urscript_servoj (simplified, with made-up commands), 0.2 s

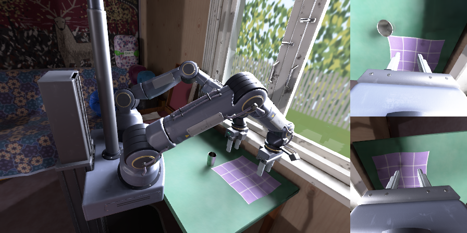R joints 4 53 0 71 -24 57 -91, 592 -247 132, 0 0 -100, -99 -17 0, 48. L joints -20 70 16 60 -37 66 -34, 561 -65 131, 0 0 -100, 99 17 0, 48. Torso joints 547. Base. Camera -11 -650 669, 33 83 -45, 94 -34 6
right: servoj([0.0632, 0.9219, -0.0065, 1.2309, -0.4119, 1.0032, -1.5833])
right: rq_move(144)
left: servoj([-0.3442, 1.2238, 0.2770, 1.0404, -0.6398, 1.1506, -0.5970])
left: rq_move(144)
set_torso([0.547])
set_base([0.000, 0.000, 0.0000])

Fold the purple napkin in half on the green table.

right: servoj([0.0635, 0.9246, -0.0066, 1.2295, -0.4121, 1.0020, -1.5832])
left: servoj([-0.3436, 1.2255, 0.2765, 1.0392, -0.6403, 1.1493, -0.5973])
